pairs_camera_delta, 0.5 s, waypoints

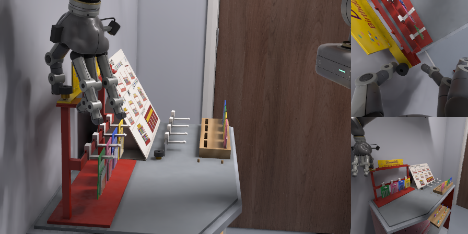R -217 -48 1122, -23 88 42, 71 45 -55, 60, tips 0 -43 176, 30 122 159, 0 41 178, -30 124 157. Base. Camera 564, 4 -96 -27

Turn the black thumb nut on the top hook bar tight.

position x=+17 y=-1 z=+5 grip=+1 thumb thumb_x=+0 thumb_y=-1 thumb_z=+0 index index_x=+0 index_y=+3 index_z=-3 middle middle_x=+0 middle_y=+0 middle_z=+0 ring ring_x=+0 ring_y=+0 ring_z=+0
